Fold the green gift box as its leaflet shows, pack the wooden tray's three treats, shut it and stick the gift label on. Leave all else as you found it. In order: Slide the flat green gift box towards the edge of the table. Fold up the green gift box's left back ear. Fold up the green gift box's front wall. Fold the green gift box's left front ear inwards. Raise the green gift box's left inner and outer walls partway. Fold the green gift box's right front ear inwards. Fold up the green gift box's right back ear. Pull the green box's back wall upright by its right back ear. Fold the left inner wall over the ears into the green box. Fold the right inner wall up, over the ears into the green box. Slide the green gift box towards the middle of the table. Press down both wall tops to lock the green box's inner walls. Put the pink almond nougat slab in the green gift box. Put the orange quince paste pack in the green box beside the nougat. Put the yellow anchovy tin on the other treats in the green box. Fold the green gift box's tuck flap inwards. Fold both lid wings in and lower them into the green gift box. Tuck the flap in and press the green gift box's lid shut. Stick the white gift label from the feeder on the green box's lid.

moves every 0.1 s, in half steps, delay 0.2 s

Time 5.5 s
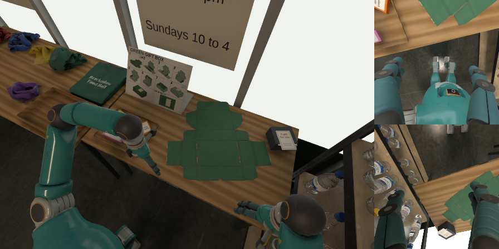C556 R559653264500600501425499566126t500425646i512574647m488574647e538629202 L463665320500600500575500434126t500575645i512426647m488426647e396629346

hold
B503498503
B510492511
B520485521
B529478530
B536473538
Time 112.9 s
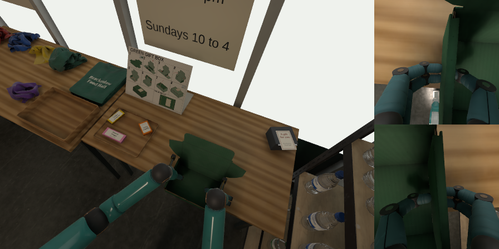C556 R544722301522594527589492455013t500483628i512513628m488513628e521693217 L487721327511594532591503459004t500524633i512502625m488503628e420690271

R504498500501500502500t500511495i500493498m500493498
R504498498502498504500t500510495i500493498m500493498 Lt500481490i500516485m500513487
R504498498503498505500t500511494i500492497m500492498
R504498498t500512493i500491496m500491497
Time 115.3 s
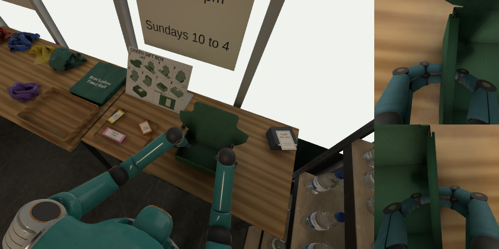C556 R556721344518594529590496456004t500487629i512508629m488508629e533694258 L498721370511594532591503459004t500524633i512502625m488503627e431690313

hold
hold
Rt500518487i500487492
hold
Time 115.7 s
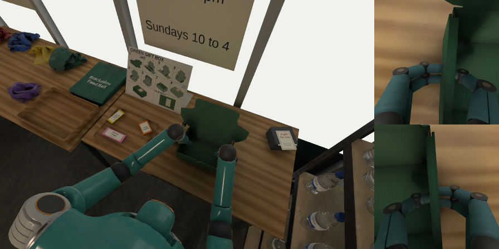C556 R557721346518594529590496456004t500487629i512508629m488508629e534694261 L499721372511594532591503459004t500524632i512502625m488503627e432690316

hold
L497500499t500480488i500513490
hold
L498502501500500500500
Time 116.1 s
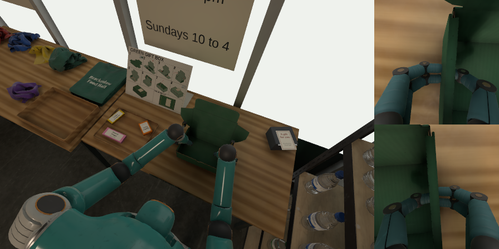C556 R557721346518594529590496456004t500487629i512508629m488508629e534694261 L499721373511594532591503459004t500524632i512502625m488503627e432690316

R500500500t500517488i500488493 L500500500t500480489i500513491m500512489
R498500501505500497500t500514490i500491495m500491495 L505500497505500497500t500484492i500510493m500510491
R496500502513500494500t500511492i500493496m500493496 L511500495513500496500t500487494i500508495m500508493
R494500501518500491500t500509494i500494497m500494498 L513502491517500494500t500489495i500507496m500507494
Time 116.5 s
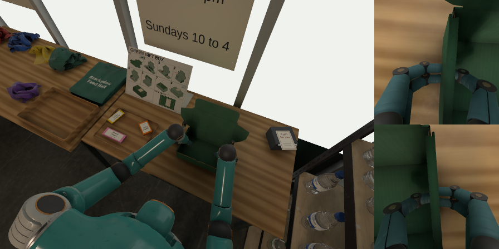C556 R557721346518594529590496456004t500487629i512508629m488508629e534694261 L499721373512594533591503459004t500524632i512502625m488503627e432690316

R492500502520498490500t500508495i500494497m500495498 L515500490519500493500t500491495i500506496m500507494
R491500504521498492500t500507496i500494497 L514502493521500492500t500492496i500506497m500506495
R491502504519500493500t500506497m500495499 L514502493521500492500i500505497m500506496
R489504505518500491500t500505497m500495499 L513504494519500493500t500493497m500506497
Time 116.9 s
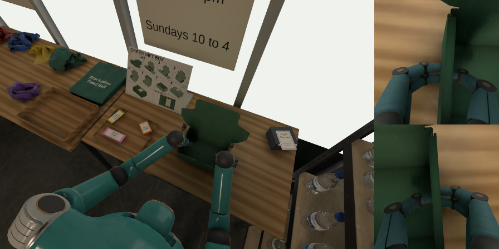C556 R558721346525588540590495456004t500488629i512510631m488510629e533698256 L500721372515588545592505461005t500523632i512501627m488501627e430693313

R489506505517500489500t500504497 L513508494519500493500t500494497
R489510505517502489500i500493496m500495499 L510512493520500495500t500495497i500506497m500506498
R489512505517502489500t500503498 L510514493518500496500
R490514503513500494500 L510514493512500497500i500506497
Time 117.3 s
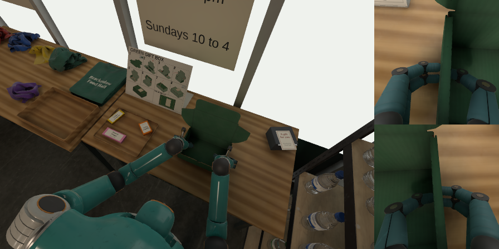C556 R558721347532580550589494454004t500489628i512511631m488511630e531702249 L501721373518580557593506463005t500522631i512500628m488500627e426697309

R490514503i500494497 Lt500494496i500503500m500503501
Lm500503500
hold
hold
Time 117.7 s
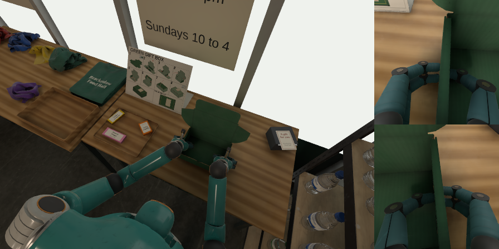C556 R558721347535577553588493453005t500489628i512511632m488511630e530703246 L501721373519577561593506463005t500521631i512499629m488499629e425698307

L508516494
R493516504
R493518504 L506518495
L506520495
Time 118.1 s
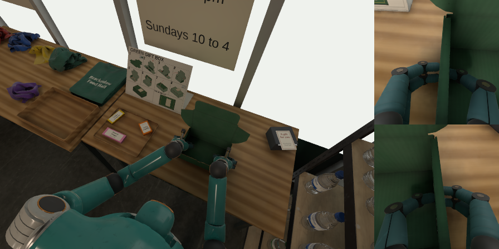C556 R558721347535577553588493453005t500489628i512511632m488512630e530703247 L501721373520577560593506463005t500521630i512499630m488499629e425698307

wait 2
R492516502t500501499i500497498m500497499 L506516495t500498498i500502499m500502499
R492512502t500500501i500499500m500499500 L506512495t500500501i500501500m500501500
R493510504t500498500i500501500m500501500 L506510495t500502500i500499500m500499500
R493506504t500497500i500502500m500502500 L506506495t500503500i500497500m500497500
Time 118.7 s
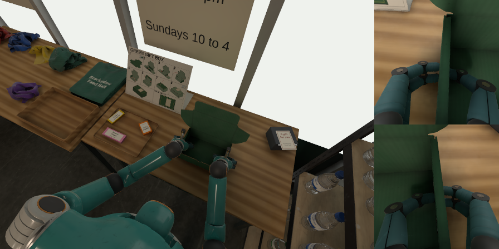C556 R558721347535577553588493453005t500489628i512512632m488512630e530703247 L501721373520577560593506463005t500521630i512499630m488499629e425698307

R495502503t500496500i500503500m500503500 L506504495t500504499i500496500m500496500
R496494502504500500500t500492500i500507498m500506499 L505496497504498500500t500506499i500488500m500487500e498498501
R498470501493496508500t500492501i500508498m500508500 L505472497492500502500t500505500i500482500m500483500e509484518
R498444501482492518500i500506498m500507499 L502446499479504502500t500501500i500486501m500486501e523470533
